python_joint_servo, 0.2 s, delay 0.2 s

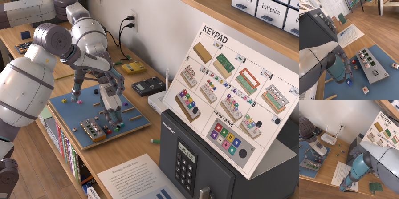R joints 12 78 68 122 88 -98 20, 498 -546 340, 0 0 -100, 100 0 0, 119, tips 21 -14 152, 30 130 154, 6 130 155. L joints 133 1 -103 94 87 -41 16, 595 -363 51, -1 0 -100, -16 99 0, 0, tips 24 -46 133, 27 -70 135, 9 -54 93. Torso joints 279. Camera 243 -1536 1018, 34 75 -57, 92 -40 1
right.servo_j([0.206, 1.358, 1.190, 2.123, 1.542, -1.716, 0.358])
right.gripper.move(0.119)
right.move_thumb(0.021, -0.014, 0.152)
right.move_index(0.030, 0.130, 0.154)
right.move_middle(0.006, 0.130, 0.155)
left.servo_j([2.313, 0.020, -1.796, 1.640, 1.512, -0.711, 0.275])
left.gripper.move(0.000)
left.move_thumb(0.024, -0.046, 0.133)
left.move_index(0.027, -0.070, 0.135)
left.move_middle(0.009, -0.054, 0.093)
torso.move(0.279)

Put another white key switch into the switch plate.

left.servo_j([2.322, 0.022, -1.810, 1.656, 1.452, -0.703, 0.365])
left.move_thumb(0.024, -0.047, 0.132)
